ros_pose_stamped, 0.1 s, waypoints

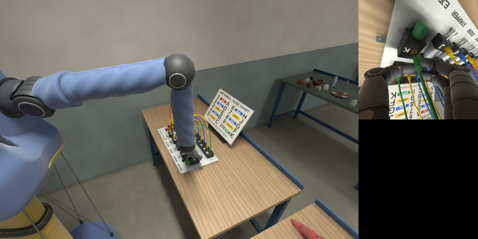R 331 -887 937, 59 -21 -78, 60 76 25, 5, tips 0 -16 159, 15 13 160, -15 9 159. Base. Camera -568 -799 1847, 82 0 -57, -1 -100 -2
pose: {position: {x: 0.3307, y: -0.8865, z: 0.9372}, orientation: {x: 0.343, y: 0.878, z: 0.010, w: 0.332}}
gripper: {position: 0.0049}
thumb: {thumb_x: 0.0000, thumb_y: -0.0164, thumb_z: 0.1588}
index: {index_x: 0.0152, index_y: 0.0125, index_z: 0.1604}
middle: {middle_x: -0.0152, middle_y: 0.0094, middle_z: 0.1593}
base: {forward: 0.0000, left: 0.0000, turn_left: 0.000}

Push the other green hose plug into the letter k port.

pose: {position: {x: 0.3309, y: -0.8865, z: 0.9372}, orientation: {x: 0.345, y: 0.876, z: 0.014, w: 0.337}}
gripper: {position: 0.0000}
thumb: {thumb_x: 0.0000, thumb_y: -0.0129, thumb_z: 0.1572}
index: {index_x: 0.0152, index_y: 0.0081, index_z: 0.1584}
middle: {middle_x: -0.0152, middle_y: 0.0080, middle_z: 0.1588}
base: {forward: 0.0001, left: -0.0001, turn_left: 0.000}
